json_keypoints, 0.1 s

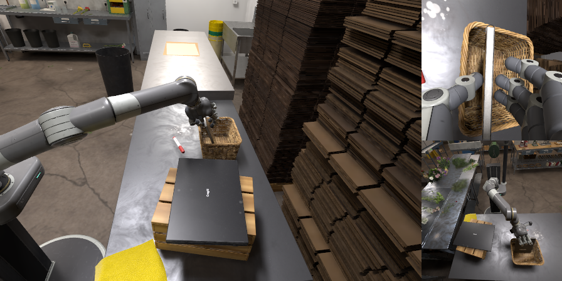R 870 262 187, 39 47 -79, 90 -1 44, 18, tips 0 -25 176, 30 28 178, 0 16 178, -30 16 178. Camera 725 -627 761, 15 78 -61, 99 -14 6
{"arm": {"points": [823.7, 205.3, 282.0, 853.2, 262.1, 178.7, 887.2, 261.8, 195.2], "thumb": [0.0, -25.4, 176.2], "index": [30.3, 28.0, 178.0], "middle": [0.0, 15.7, 178.0], "ring": [-30.3, 15.7, 178.0]}}

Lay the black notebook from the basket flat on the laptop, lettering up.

{"arm": {"points": [823.5, 205.6, 282.0, 854.4, 262.4, 179.6, 884.3, 262.3, 193.9], "thumb": [0.0, -24.9, 176.0], "index": [30.3, 28.7, 178.0], "middle": [0.0, 10.7, 178.0], "ring": [-30.3, 10.7, 178.0]}}
